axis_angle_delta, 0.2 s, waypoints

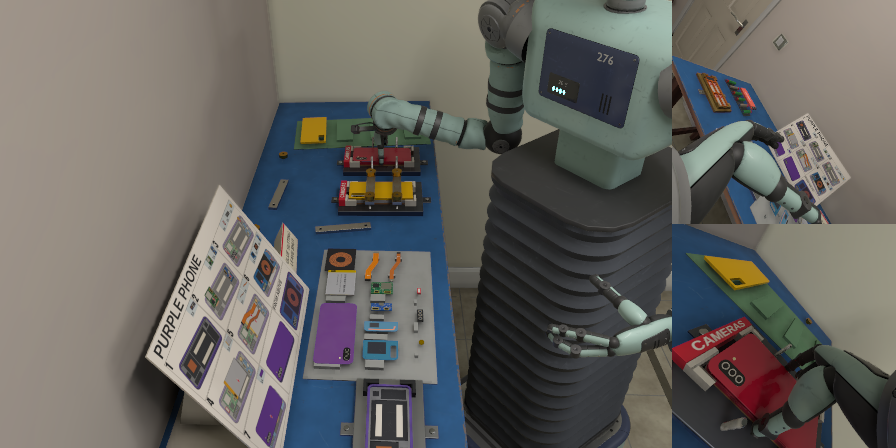R 106 -554 851, 0 1 -100, -61 -79 0, 48, tips 13 -2 105, 13 80 106, 6 37 53. L 418 292 1108, 17 -98 6, -94 -15 29, 81, tips 13 10 103, 18 -89 104, 3 -89 105. Base. Camera 984 622 1688, -42 -69 -59, -83 55 -5

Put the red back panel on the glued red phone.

right position: 0.0 0.1 -0.2; rotation: 0.98 -0.20 -0.01 0.1; gripper: 4.7; thumb: 0.0 -0.1 0.0; index: 0.0 0.1 0.0; middle: 0.0 0.0 0.0
left position: 0.0 0.0 0.0; rotation: 0.97 -0.26 -0.03 0.1
base: 0.0 0.0 0.0
